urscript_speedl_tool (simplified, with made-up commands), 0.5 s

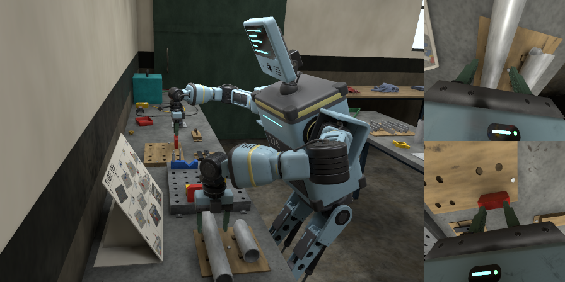R -175 543 1700, 0 100 0, -22 0 98, 38. L 23 582 866, 0 100 1, 99 0 16, 69. Base. Camera 649, 1 33 95, 100 -4 0

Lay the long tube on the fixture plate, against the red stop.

right: speedl(in_tool([0.000, 0.000, 0.000, 0.00, 0.00, 0.00]), a=5)
right: rq_move(168)
left: speedl(in_tool([-0.001, 0.000, 0.059, 0.00, 0.00, 0.00]), a=5)
left: rq_move(95)
set_base([0.000, 0.000, 0.000])
